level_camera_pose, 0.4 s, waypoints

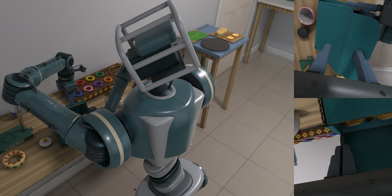R -265 875 1054, -52 37 77, -82 3 -57, 2. L -328 765 1009, -3 100 6, 53 7 -84, 46. Base. Camera 980, 2 59 80, 100 -4 0
R434719513448537577418503443002 L418691502497600506553507416046 B500500500

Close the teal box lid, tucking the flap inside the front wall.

R434719514448538576418502443000 L418702502497600505553506415046
